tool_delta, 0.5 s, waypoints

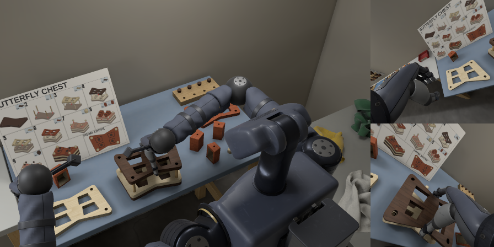R -110 1043 871, 1 100 0, -39 0 92, 93, tips 15 -9 124, 24 98 125, 6 99 126, -10 43 56, -22 42 50. L -376 895 613, 0 100 0, 66 0 -75, 31, tips 15 -24 124, 21 -70 125, 4 -70 125, -12 -71 122, -27 -72 109. Base. Camera 1147, 1 71 71, 100 -1 0

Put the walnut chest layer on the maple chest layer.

R500500504499502500485t501527504i499484501m499486500r500500500l500500500 L499500500500500500501t500500500m500500500r500500500l500500500 B500500500
